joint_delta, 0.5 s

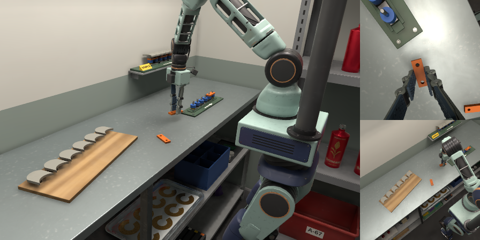R joints -9 45 -34 105 37 41 62, 496 -147 54, 1 0 -100, -95 32 -1, 23. Torso joints 419. Base. Camera -156 963 531, 46 -80 -38, -86 -51 6

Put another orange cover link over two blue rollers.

R591482472425452592372489 B500500500
